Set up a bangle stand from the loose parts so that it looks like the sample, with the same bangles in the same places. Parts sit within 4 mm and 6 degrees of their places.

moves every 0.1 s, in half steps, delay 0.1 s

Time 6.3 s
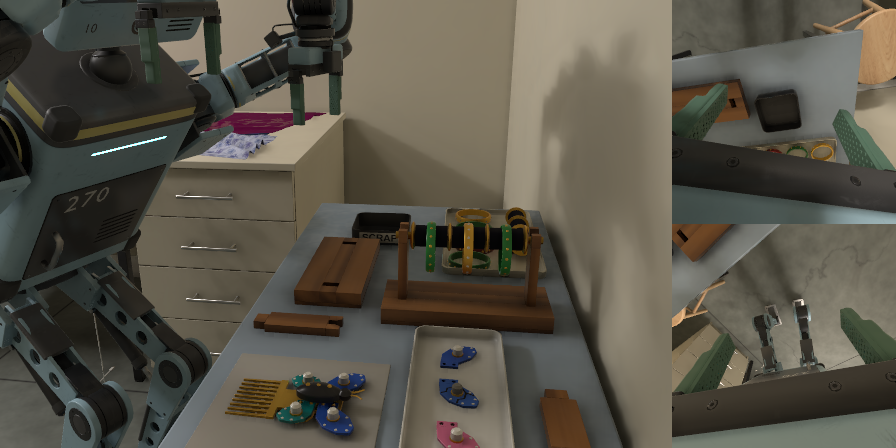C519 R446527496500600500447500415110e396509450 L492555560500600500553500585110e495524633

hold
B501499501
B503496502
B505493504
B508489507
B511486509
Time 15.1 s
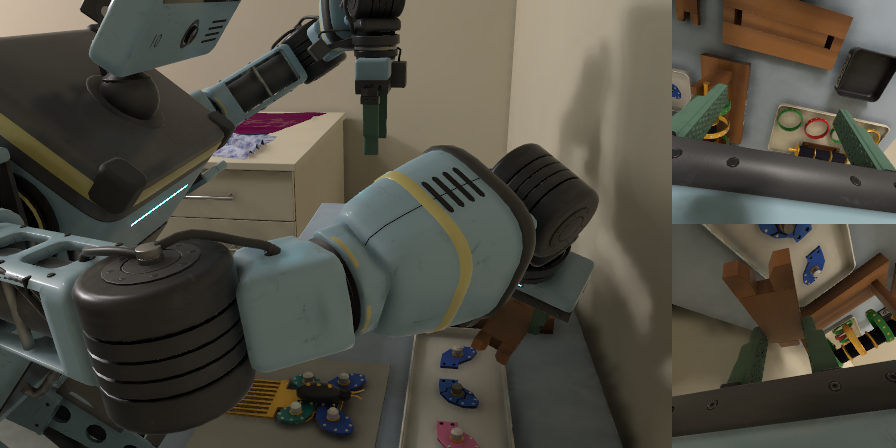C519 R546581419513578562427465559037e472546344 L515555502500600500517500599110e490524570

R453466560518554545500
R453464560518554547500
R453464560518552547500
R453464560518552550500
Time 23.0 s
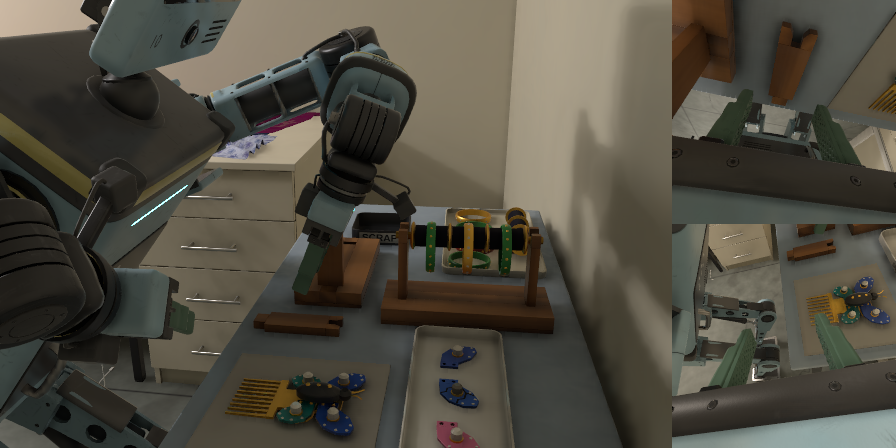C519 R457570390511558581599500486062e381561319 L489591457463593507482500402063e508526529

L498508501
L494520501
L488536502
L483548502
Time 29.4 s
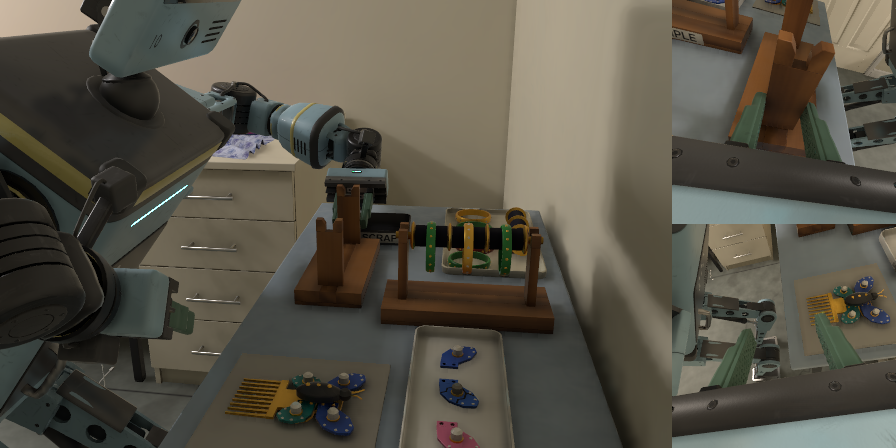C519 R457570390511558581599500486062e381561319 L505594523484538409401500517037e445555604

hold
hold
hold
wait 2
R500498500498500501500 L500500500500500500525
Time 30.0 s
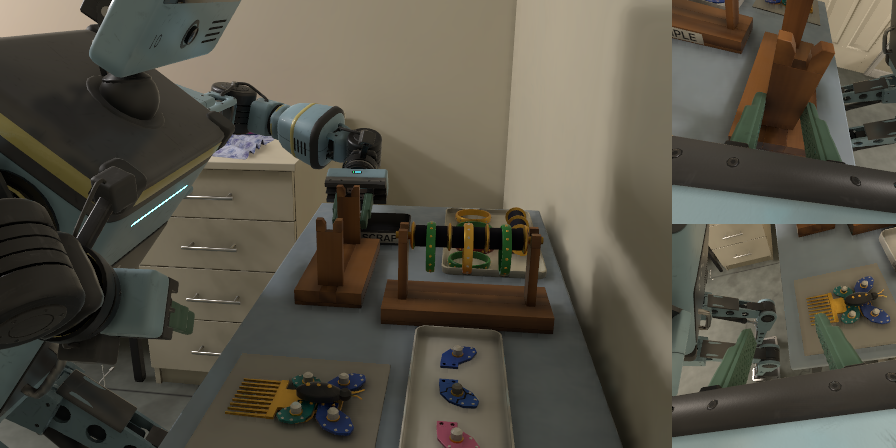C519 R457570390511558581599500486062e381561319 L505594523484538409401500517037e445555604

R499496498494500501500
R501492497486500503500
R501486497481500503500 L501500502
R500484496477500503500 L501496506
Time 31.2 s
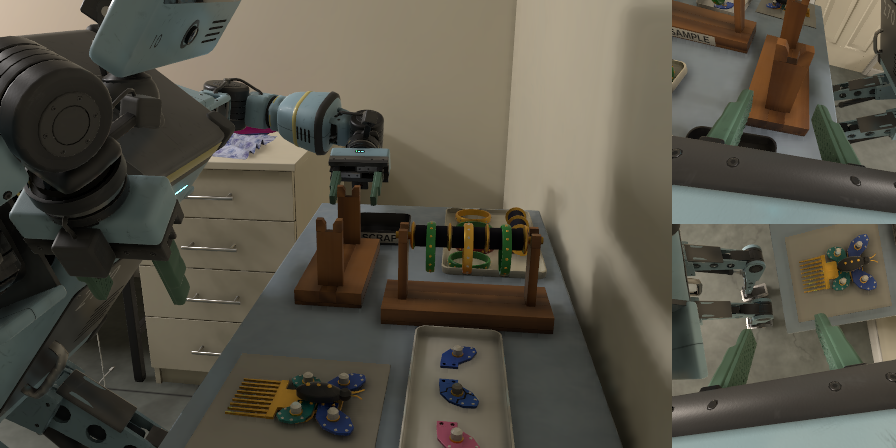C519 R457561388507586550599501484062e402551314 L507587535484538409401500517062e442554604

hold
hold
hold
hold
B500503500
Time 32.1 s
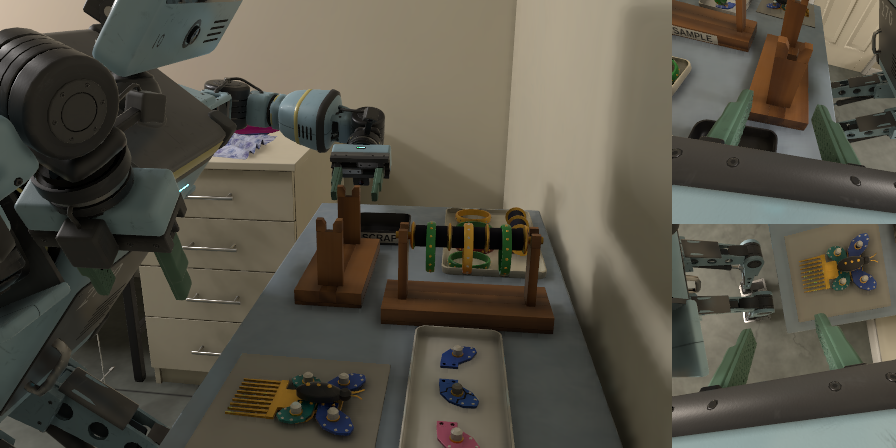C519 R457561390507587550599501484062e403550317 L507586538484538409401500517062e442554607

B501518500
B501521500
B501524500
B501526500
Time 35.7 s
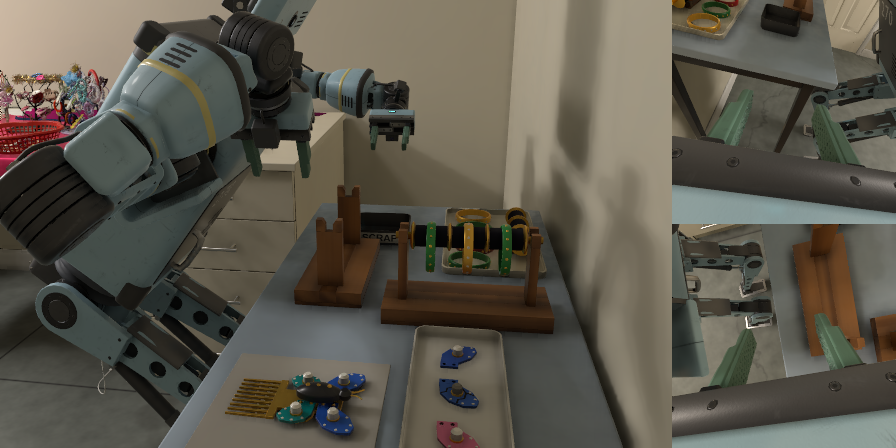C519 R480561490507587550599501484062e426550417 L530586639484538409401500517062e465554707

hold
R514504504498500501490
R529508507496500500500
R554512516492500502500
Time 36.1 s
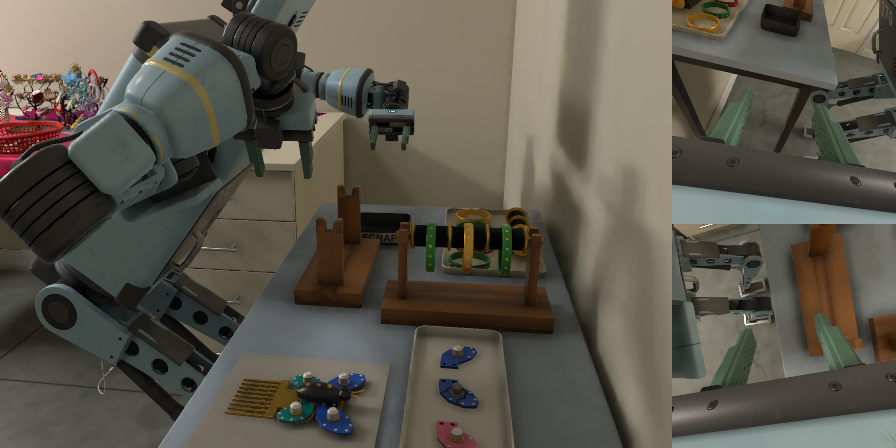C519 R483562491507587548599501484052e429549417 L530586639484538409401500517062e465554707

R578518522488500502500
R597524527485500501500
R606526529485500501500e618470525
R612526531483502502500e620468537
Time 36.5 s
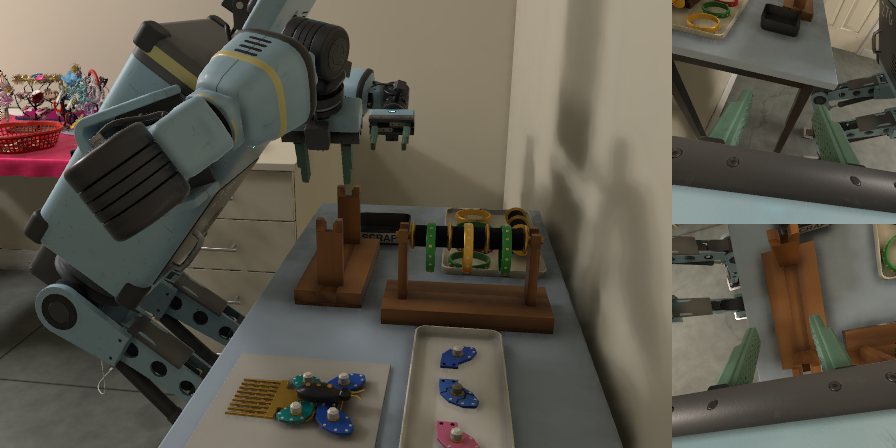C519 R503566497505592539599502484052e453543420 L530586639484538409401500517062e465554707

R612526531482502501500
R614528530482500501500
R614526530482500501500
R614526530482502501500
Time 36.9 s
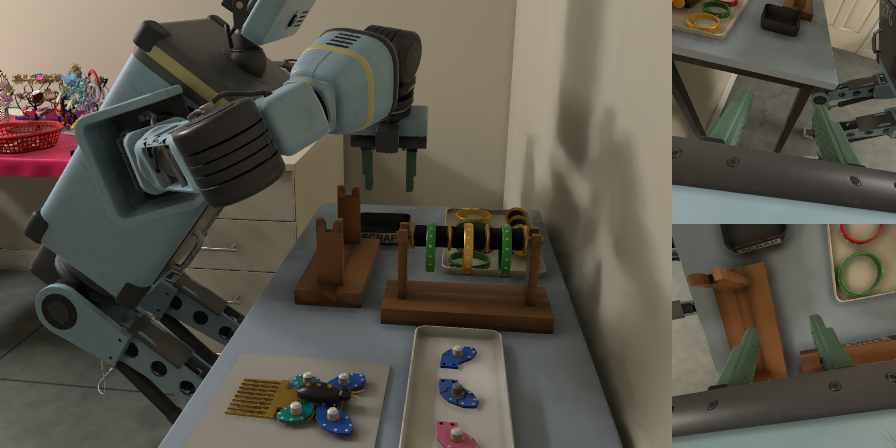C519 R527572504503596527599501484052e477539432 L530586639484538409401500517062e465554707

R614526530482502501500e590486574
R614526530482500501500e585486581
R615524529482500501500e581488591
R614524530484502500500
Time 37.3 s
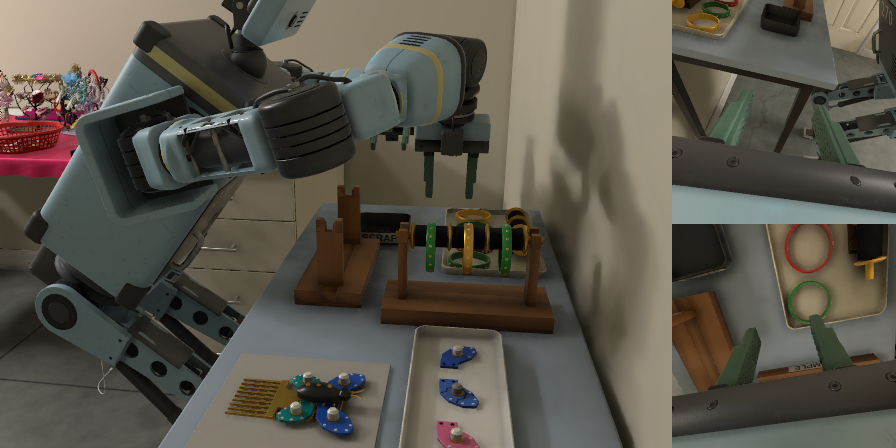C519 R551578511501599514599501483052e496537450 L530586639484538409401500517062e465554707

R614524530484502500500
R605522525484500500500
R592518523484500500500
R567512514488500499500
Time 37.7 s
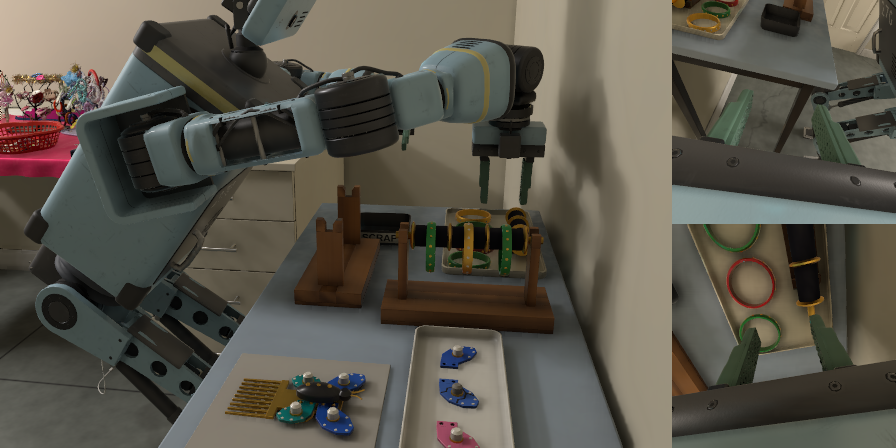C519 R573583518500600503598501483052e509538473 L530586639484538409401500517062e465554707

R543506509
R519502501497502499500
R506500499
hold
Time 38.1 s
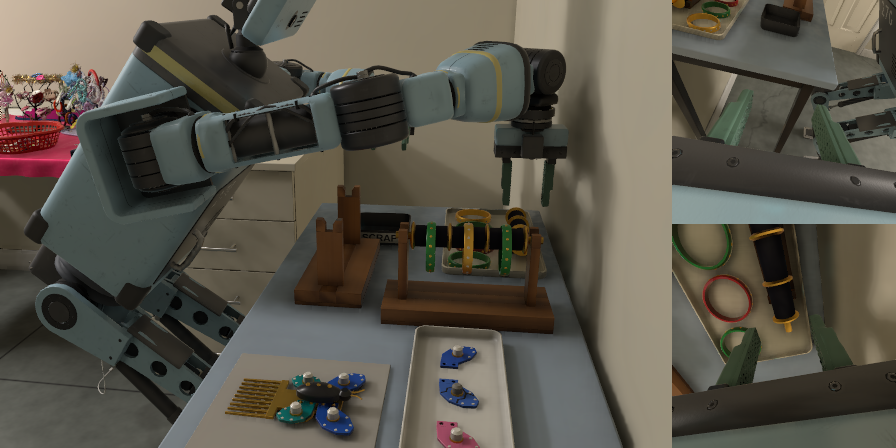C519 R579584519499600500598501482052e512538482 L530586639484538409401500517062e465554707

hold
R500506500
R500512500
R498526501
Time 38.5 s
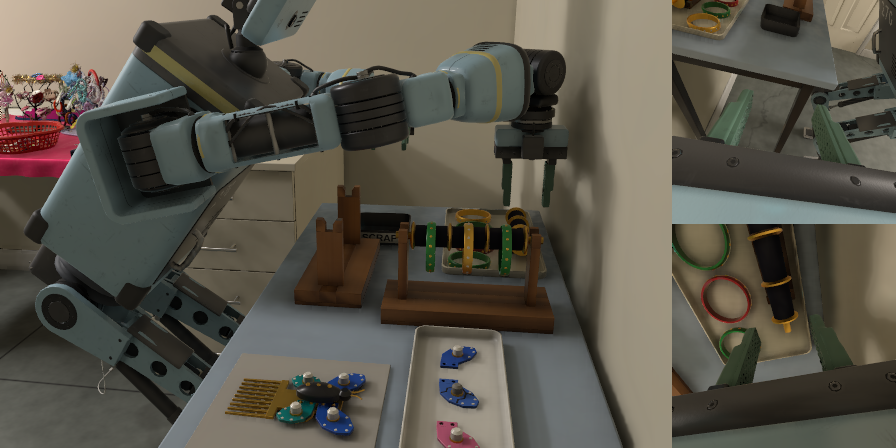C519 R579585519500600500598500482052e512539481 L530586639484538409401500517062e465554707

R498538501
R498550501
R498554501
R500550500
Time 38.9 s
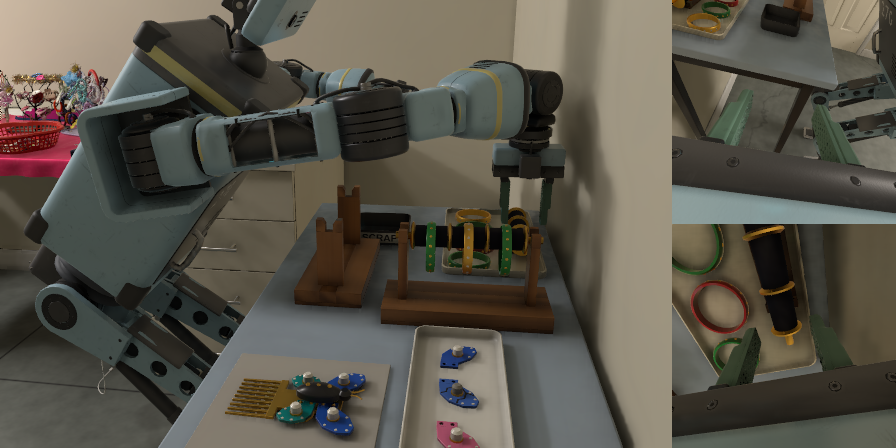C519 R578595519500600500598500482052e512544479 L530586639484538409401500517062e465554707

R500544500
R500530500501502497500
R498518501
R500506500500500500500
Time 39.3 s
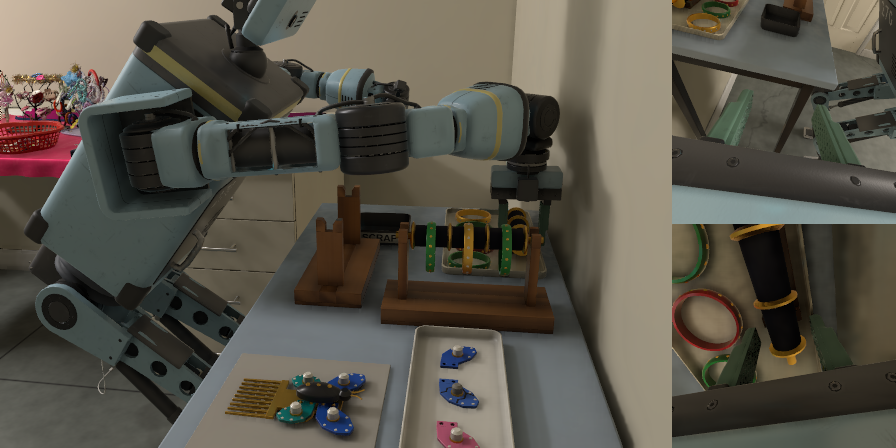C519 R578602519501600500598499481052e512547478 L530586639484538409401500517062e465554707

R500502500
hold
R500500500500500500466
hold
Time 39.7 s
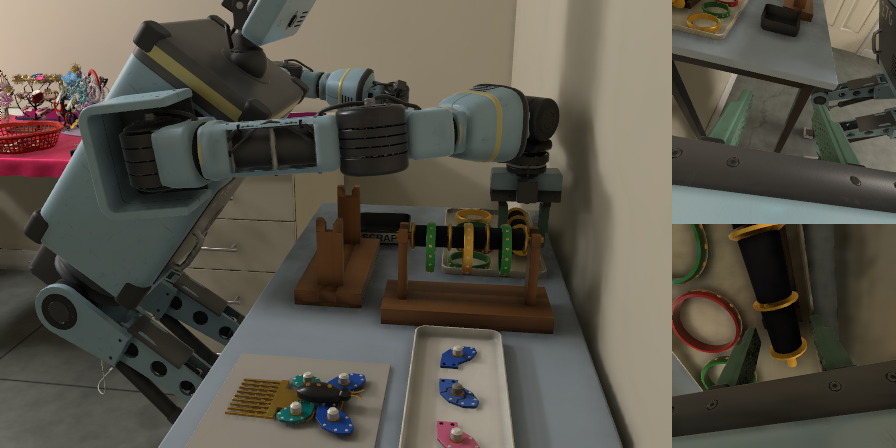C519 R578602519500600500598500481050e512547478 L530586639484538409401500517062e465554707

hold
hold
hold
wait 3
R500490500 L504500486503498501521
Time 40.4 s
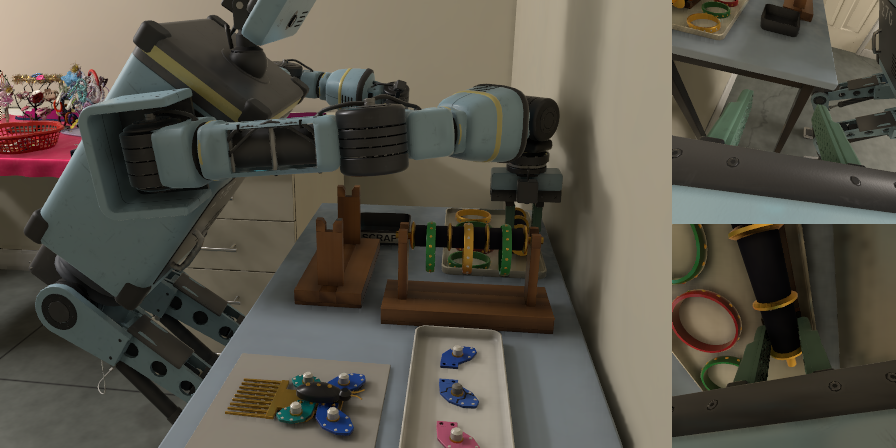C519 R578602519500600500598500481029e512547478 L530586639484538409401500517062e465554707

R500476500 L509502470504494500500
R499456498 L518502445507488501500
R494438494500502500500 L527504420510482501500
R483430477500506500500 L533504401513478502500
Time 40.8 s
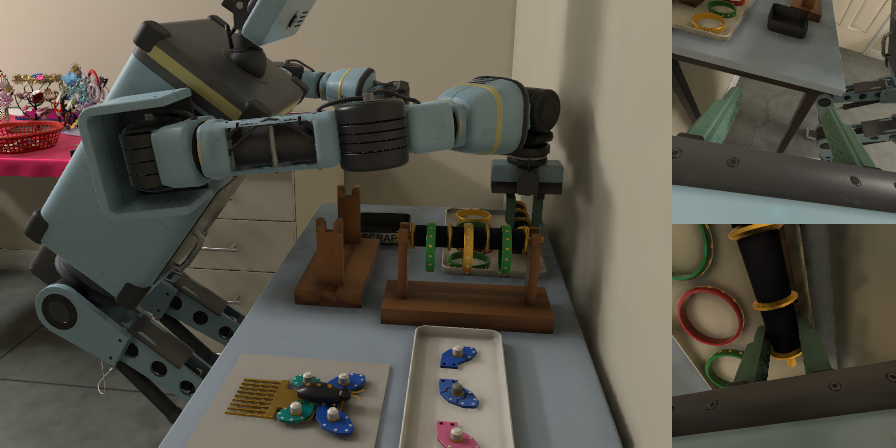C519 R578596519500600500598500481029e512543478 L533587630490542410401499511083e468555707

R472428461500510500500 L537504391513476502500
R461428441501514502500 L538502389513476502500
R452426433501518502500 L539502386513474502500
R449426427501518502500 L539502386513472502500
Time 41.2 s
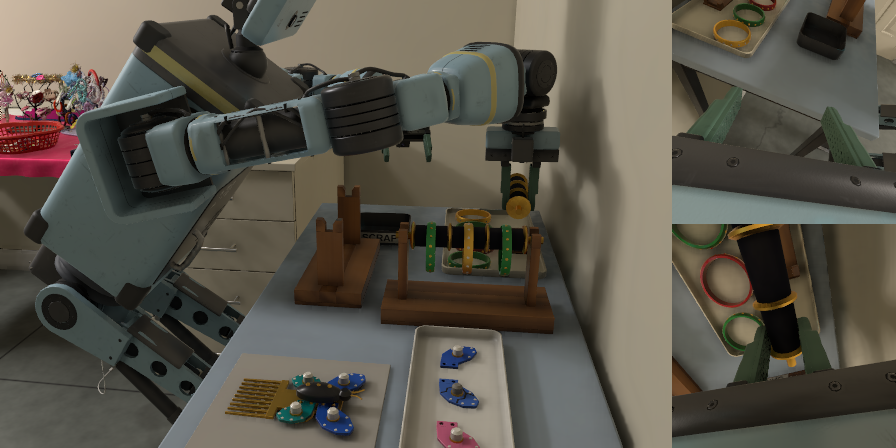C519 R571580509500600500596500473029e505535466 L542588606504550414400496494083e483559703

R448426426501518502500 L539502386512472501500e597508452
R449426427501518502500e449462443 L539502388512472501500
R450426429500520500500 L541502387512472501500
R453432434500518500500 L539504386512472501500
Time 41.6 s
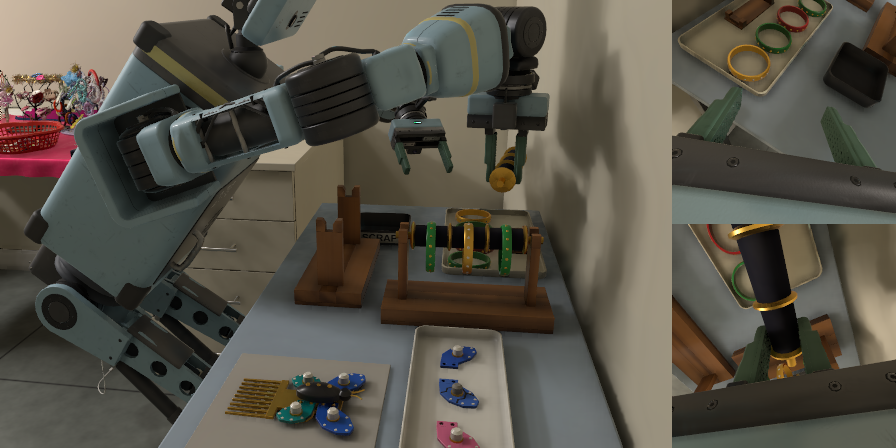C519 R561563493500600500592500460029e495527453 L550588582520558421404497474083e505560691

R460444442501514502500 L538504389509472500500
R474460460501510502500 L536502399508474498500
R485476476500506500500 L535502413506476499500
R493490490 L526502438504482500500
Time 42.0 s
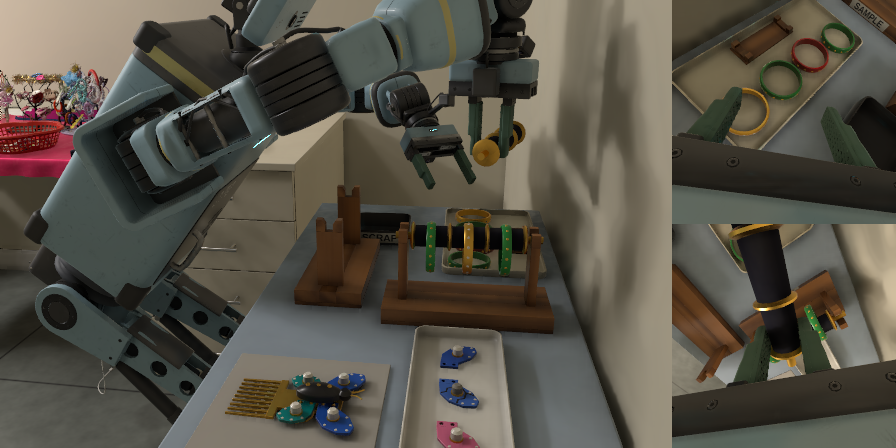C519 R553553482500600501587500451029e488524447 L558589559534563430410499456083e523560670

R496496497 L516502462504490500500e527494454
L508500485502494499500e512492475
hold
L500502500500500500500
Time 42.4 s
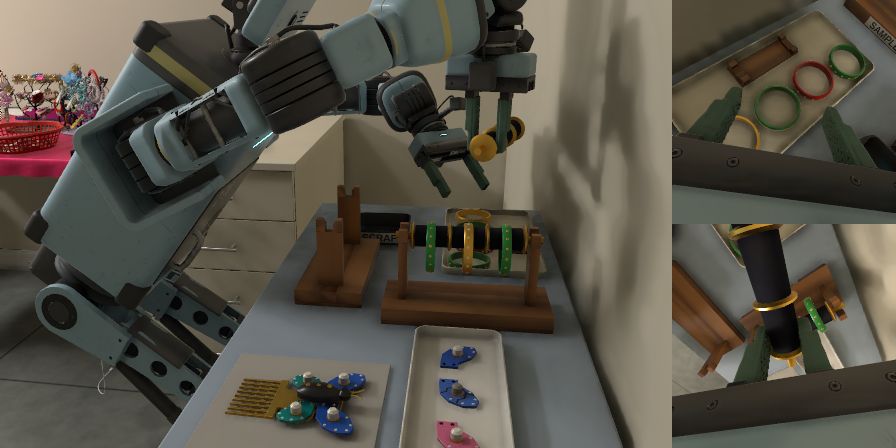C519 R552552481500600500587500451029e488524447 L561589551539564434414500450083e527559664

hold
L500500500
hold
L501504497
L503512496
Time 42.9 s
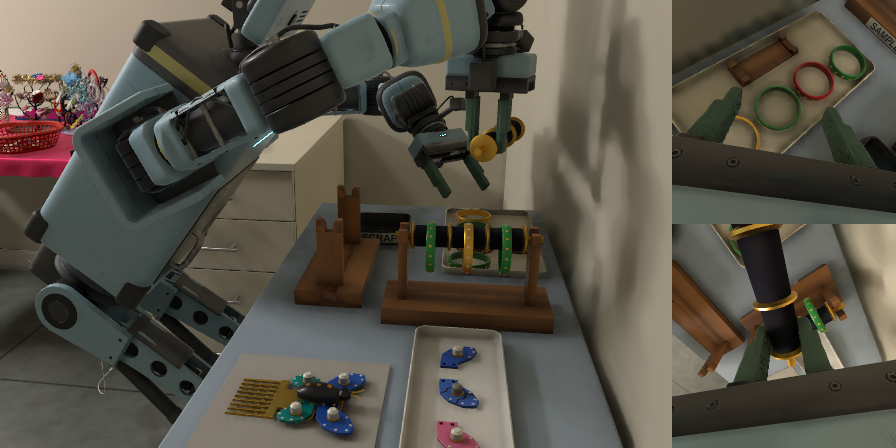C519 R552552481500600500587500451029e488524447 L561589551538564434414500450083e527559664

L506524490
L509534486
L510544481
L512548480
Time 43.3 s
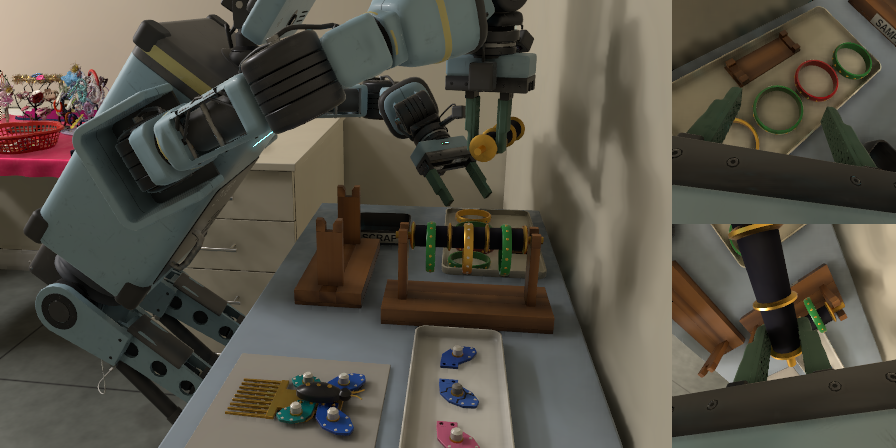C519 R552552481500600500587500451029e488524447 L562595549539564434414500450083e528563661

L510548481
L509538484e507514483
L507526487e506506486
L505516493502500499500e502506492
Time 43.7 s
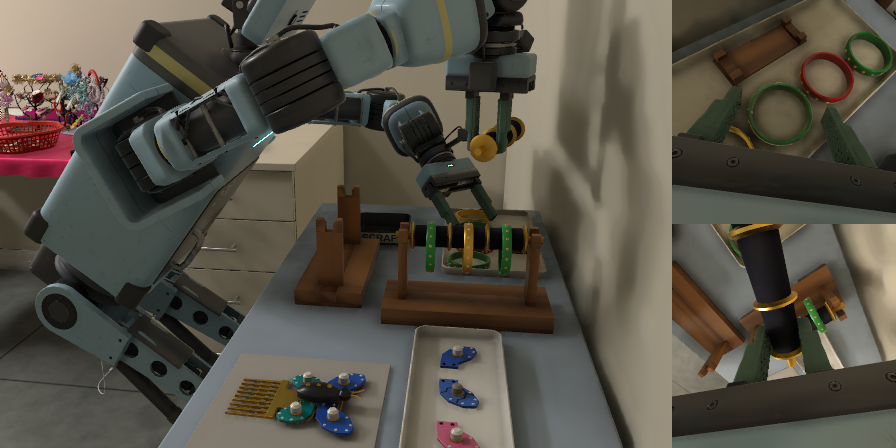C519 R552552481500600500587500451029e488524447 L564604545538564434414500450083e530567657

hold
hold
hold
L501500502500500500481
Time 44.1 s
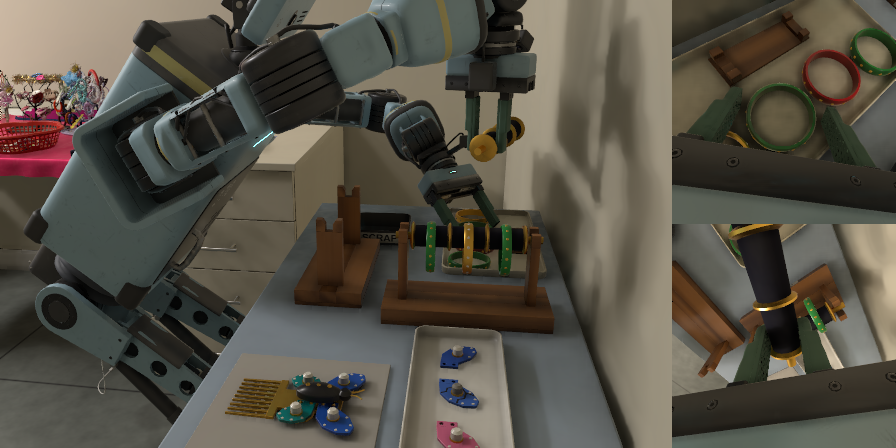C519 R552552481500600500587500451029e488524447 L565606544539564434413500450083e530568657

hold
L500500500
hold
hold
hold
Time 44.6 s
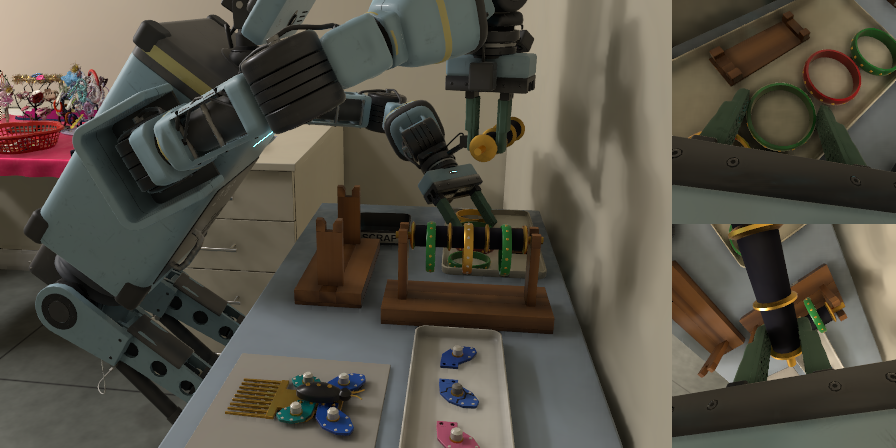C519 R552552481500600500587500451029e488524447 L565606544539564434413500450070e530568657

L500486500500500500492
L500470500499498503500
L501450497497496506500
L503436494491490514500
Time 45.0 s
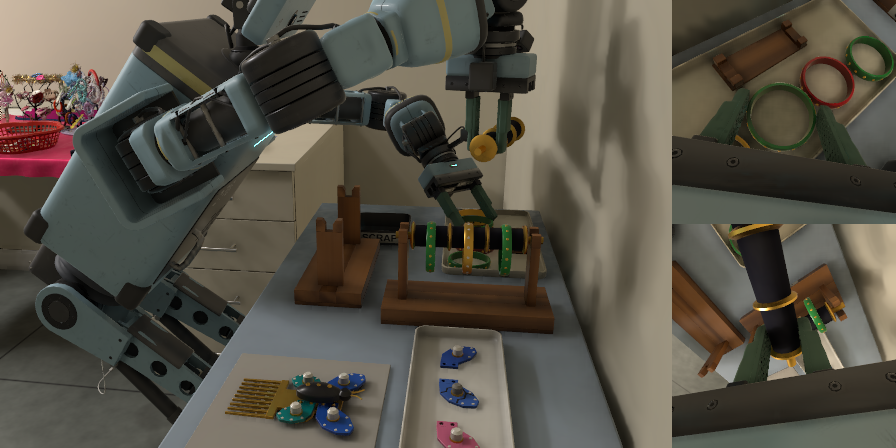C519 R552552481500600500587500451029e488524447 L565600544538565434414498449069e530565657

L508434489481480528500e505480493
L512438484472470540500e506486490
L515440481468466547500
L515440481468466551500
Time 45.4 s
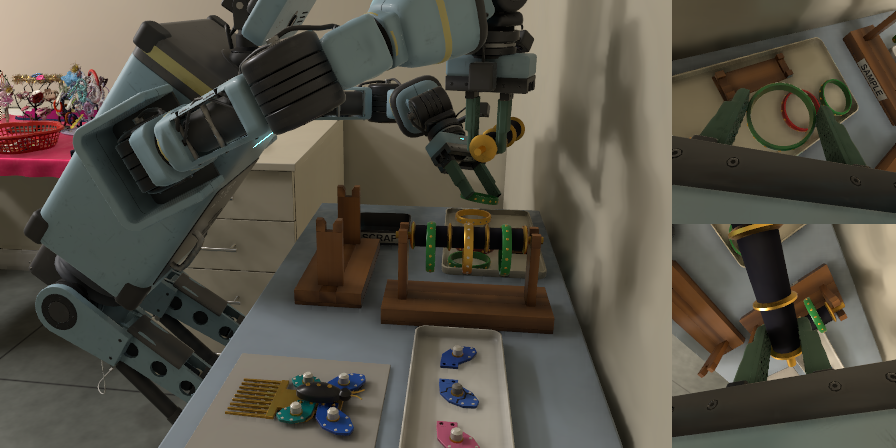C519 R552552481500600500587500451029e488524447 L567586541535562429431466436069e531562655

L514440479469466553500
L515442481469466553500
L515444481471468552500
L515444481472468554500
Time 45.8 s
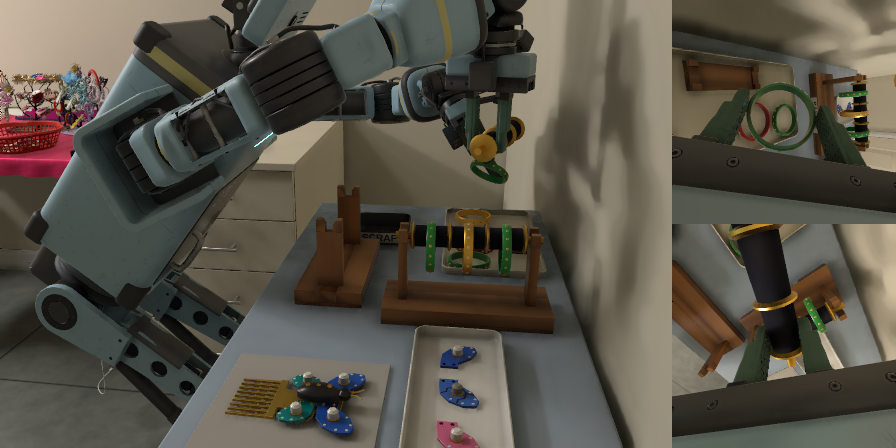C519 R552552481500600500587500451029e488524447 L571573537529558424469430435069e533562650

L514442479473468555500e507484476
L515442481474470557500
L513440482476472556500
L515442481476472556500
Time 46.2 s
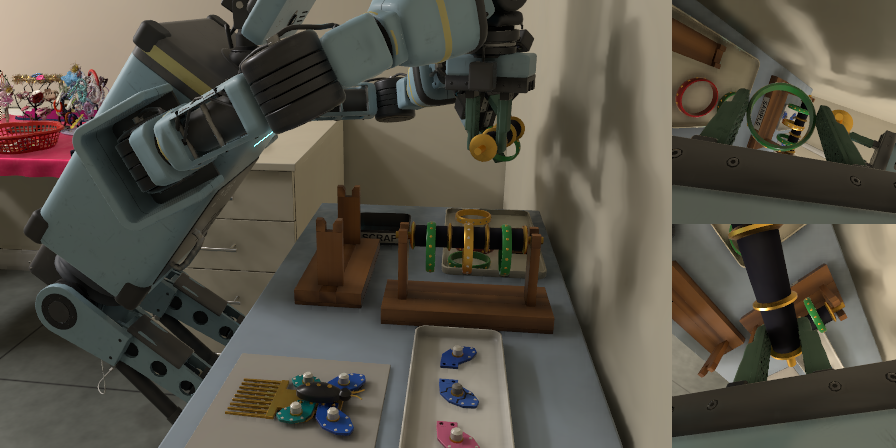C519 R552552481500600500587500451029e488524447 L574560533524553419517415449069e535559644

L514444479477472558500
L508448477480474552500
L496466472487484534500
L487488468494494514500
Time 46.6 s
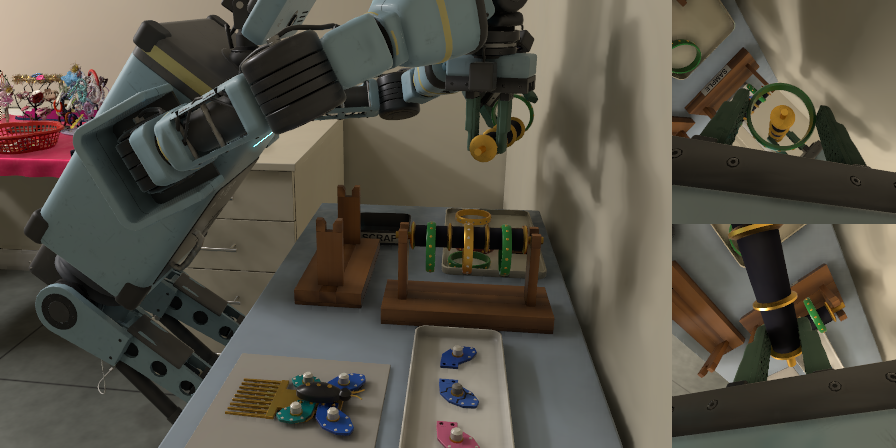C519 R552552481500600500587500451029e488524447 L575550527520549415554422467069e536555638

L490496478
hold
L500500500500500500500
hold
hold
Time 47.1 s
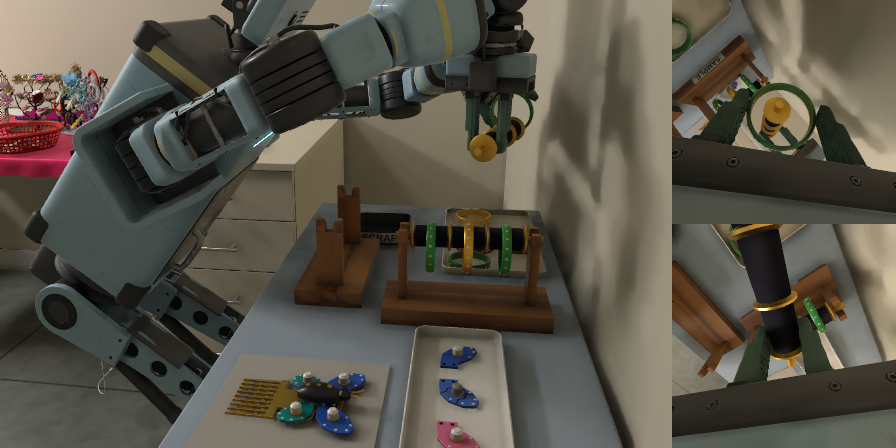C519 R552552481500600500587500451029e488524447 L574549525519549415556423469069e536555636

L499504494
L500508487
L501514472
L501518459502500499500
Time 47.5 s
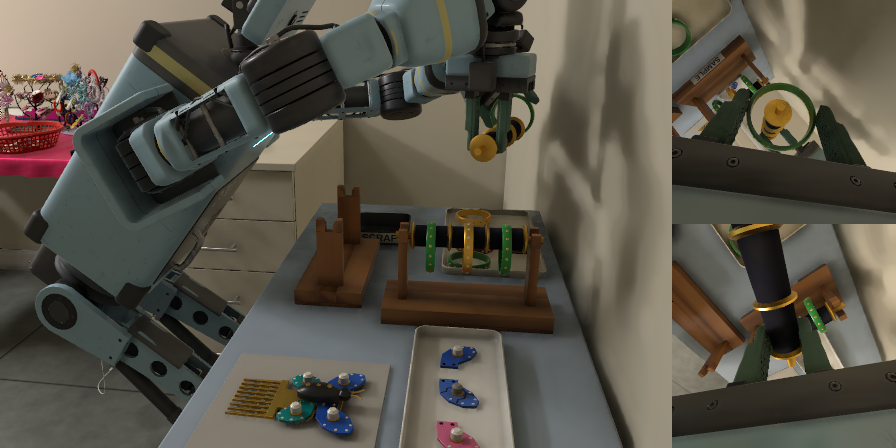C519 R552552481500600500587500451029e488524447 L574551521519549415556423468069e537556633

L492516452
L482510446
L474504444
L469500442
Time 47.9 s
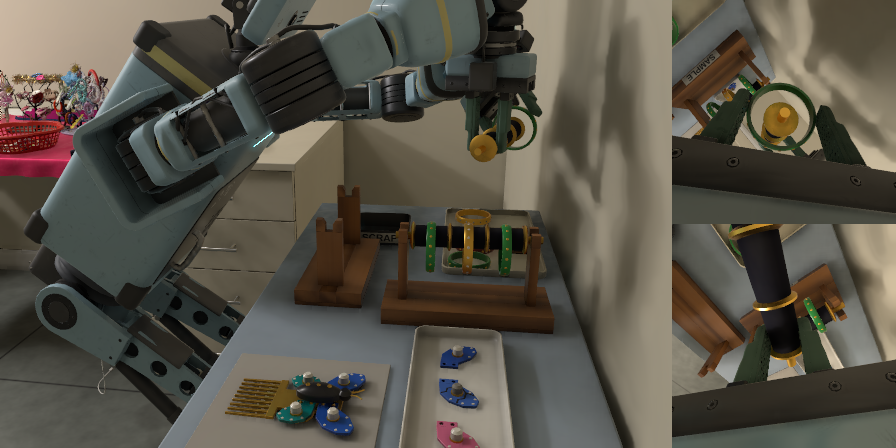C519 R552552481500600500587500451029e488524447 L572554511519550415556423468069e537555627

L467500443
L467502443e496484459
L467502443
L467500443
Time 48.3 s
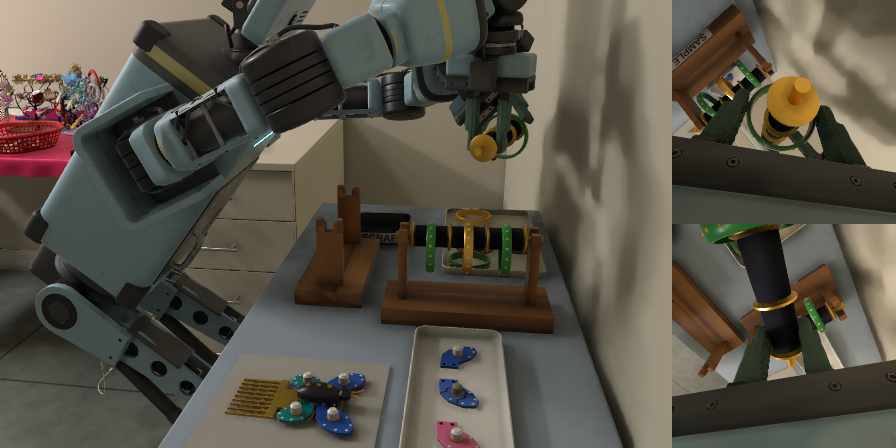C519 R552552481500600500587500451029e488524447 L565554499520550415556423468069e537553617

L467502443
L470504448
L477508462
L487512475
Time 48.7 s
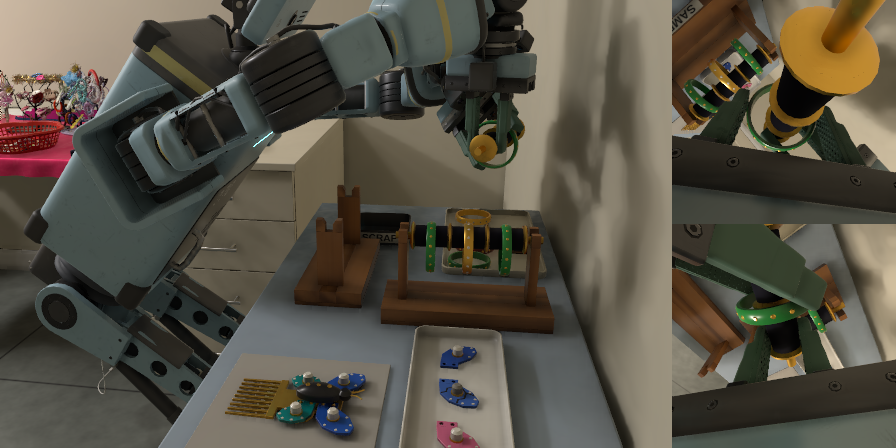C519 R552552481500600500587500451029e488524447 L558555487519550415556423468069e535551607

L493514488
L498512496
hold
hold
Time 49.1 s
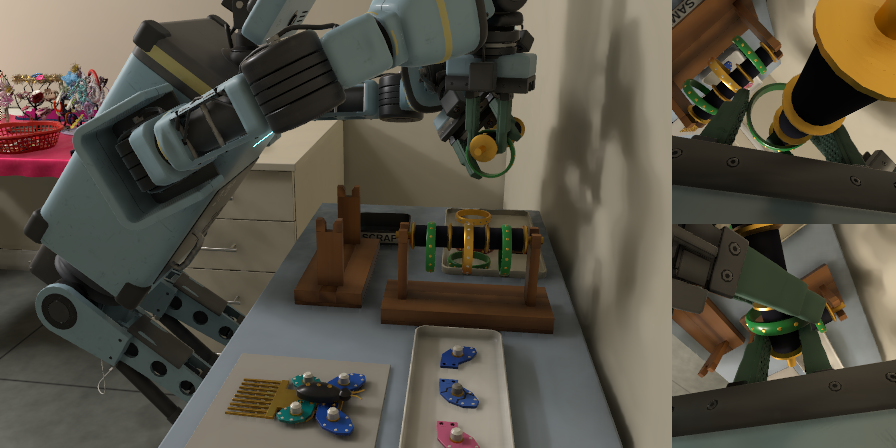C519 R552552481500600500587500451029e488524447 L557557484520550415556423468069e534552604

hold
L500500500500500500517
hold
hold
hold
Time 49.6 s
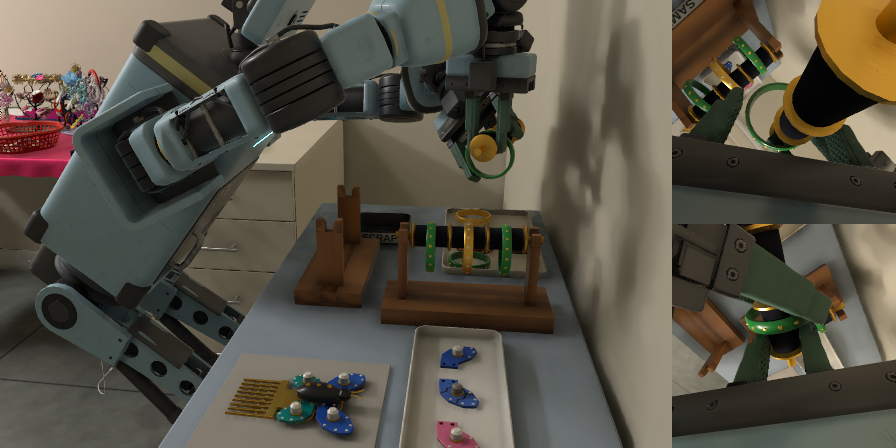C519 R552552481500600500587500451029e488524447 L557557485520550415556423468086e534552604

hold
hold
L497498504
L496492514
L493482529
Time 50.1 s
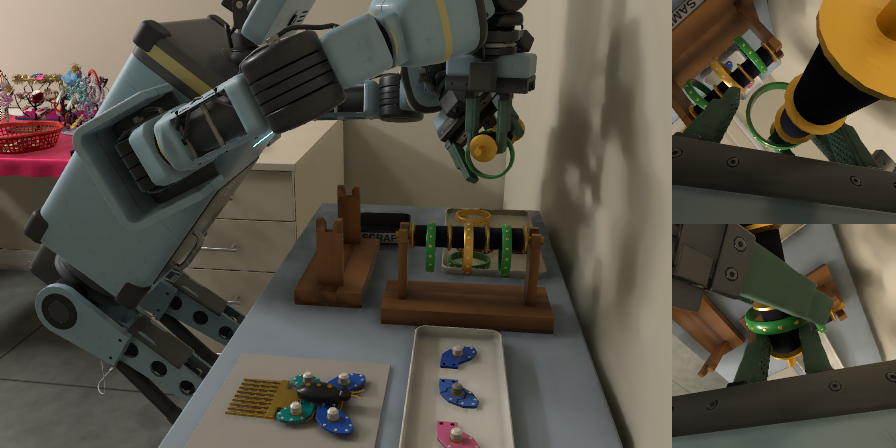C519 R552552481500600500587500451029e488524447 L556556486519550415555423468086e535552605

L491470546
L490468562502502495497
L492478573504508486500
L498498581508516473500e507496580
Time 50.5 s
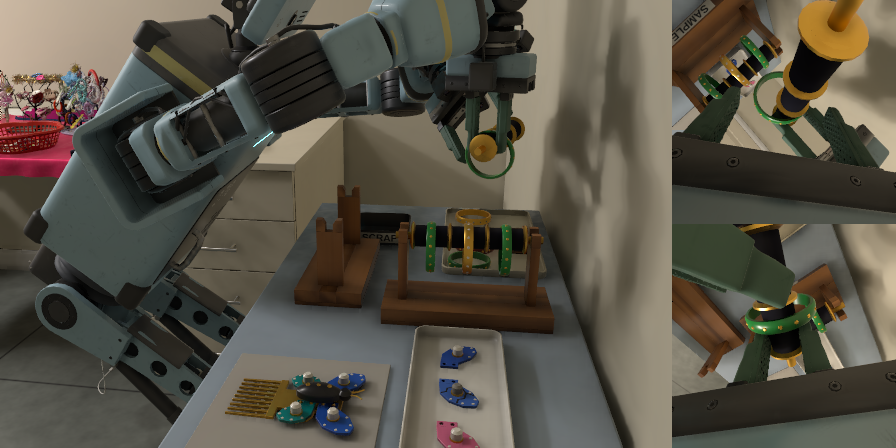C519 R552552481500600500587500451029e488524447 L554551496520550416553422467084e536550613

L507522585512522459500e504504587
L513540586515528449500e499516591
L513550588517532443500e494522590
L515552587520534439500e488522591
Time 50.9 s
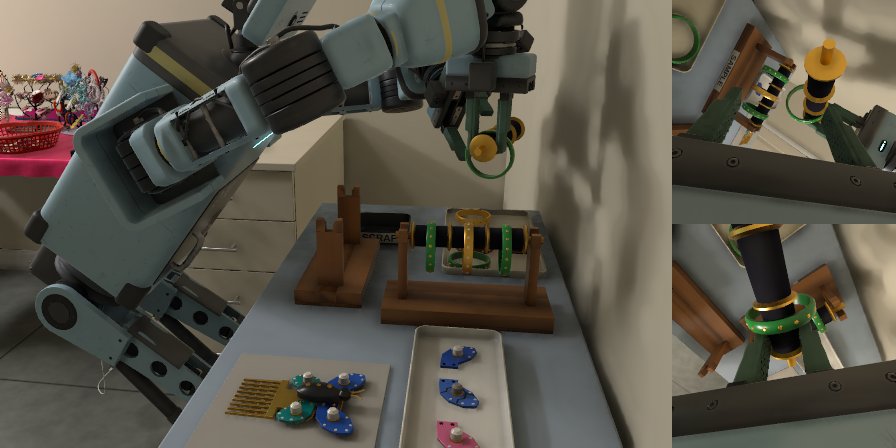C519 R552552481500600500587500451029e488524447 L556558517522551417512414450083e536553636

L516554589520534439500e482520589
L516554589520534439500
L515554592521536438500
L514552590521536441500
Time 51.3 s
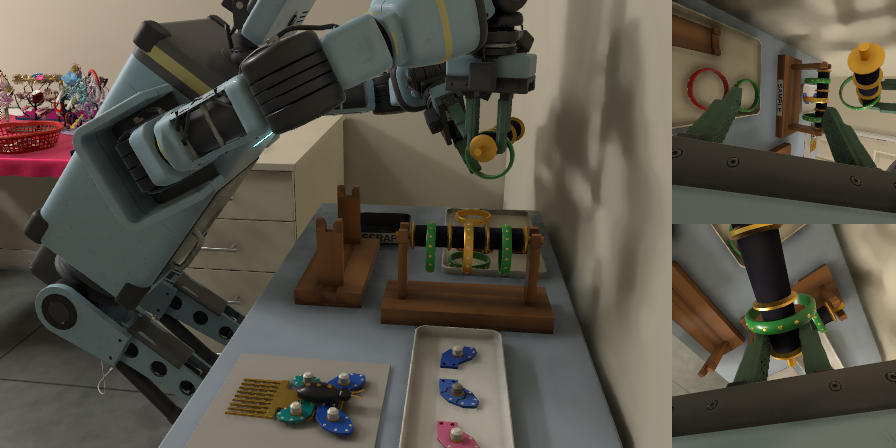C519 R552552481500600500587500451029e488524447 L559569537525553419461429442083e531557655

L517552591521536441500
L516552589522536440500e458512577
L516552589522536440500e455508572
L515550587521534443500
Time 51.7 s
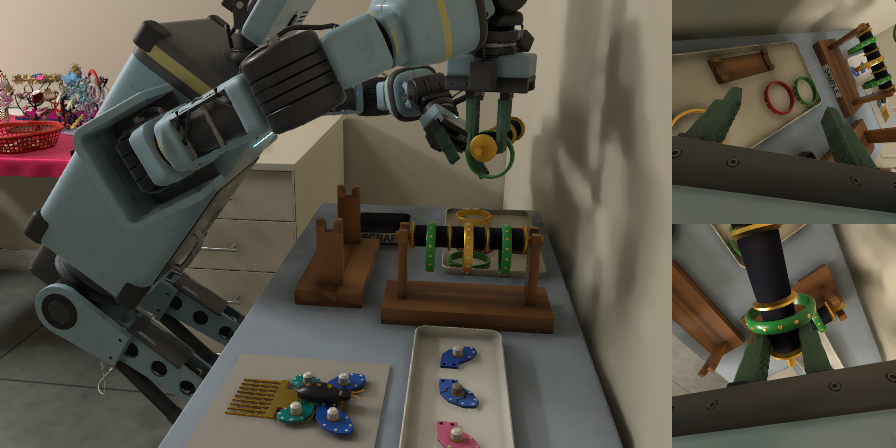C519 R552552481500600500587500451029e488524447 L563581557527554421421465449083e522561673

L513546579520532448500
L511538562517526459500
L508526541513518473500
L505514522508510485500
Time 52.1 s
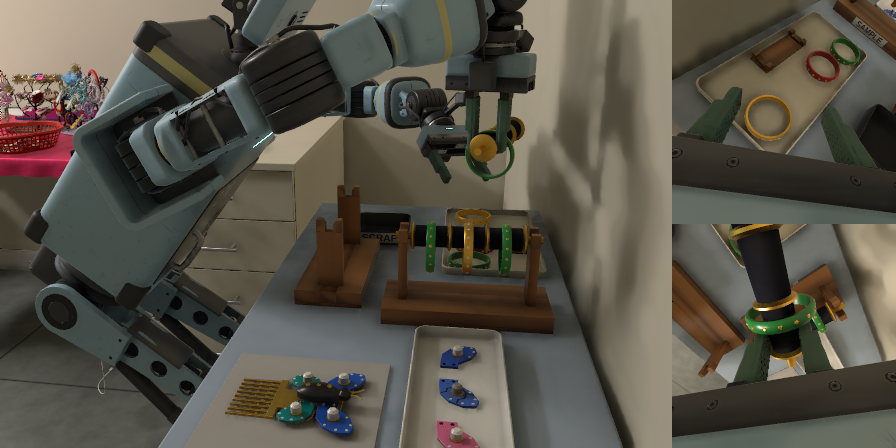C519 R552552481500600500587500451029e488524447 L565589570529555422407495463083e515563681

hold
hold
hold
L501508497
L502518492
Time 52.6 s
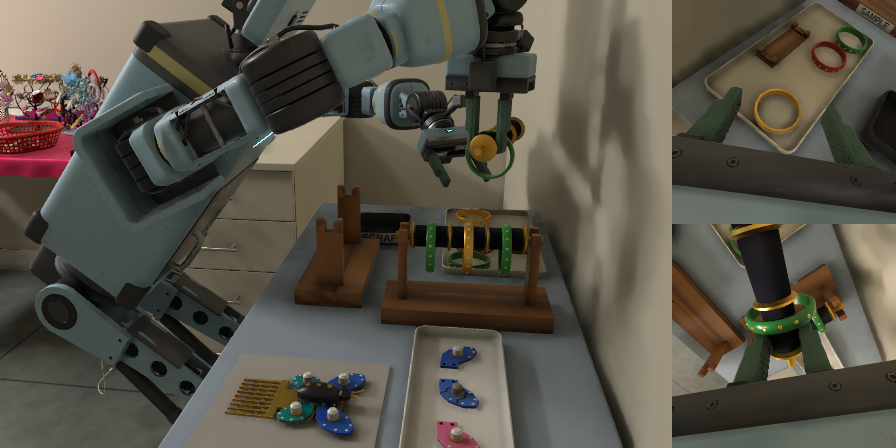C519 R552552481500600500587500451029e488524447 L565590572529556422406500465083e513564682

L507532483
L508546477
L509552475e515518478
L510550476e515516478
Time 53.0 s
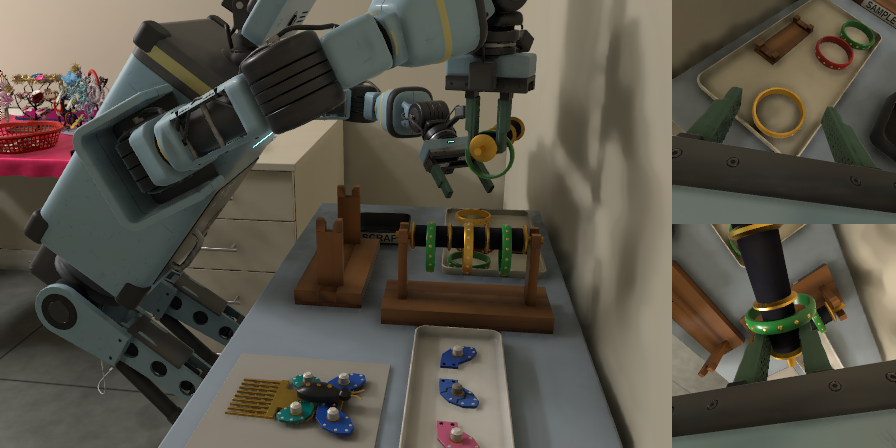C519 R552552481500600500587500451029e488524447 L566598568529556422406500465083e516568679

L507538483
L503524489499502498500
R500498500 L502510495
L501504497500500500500
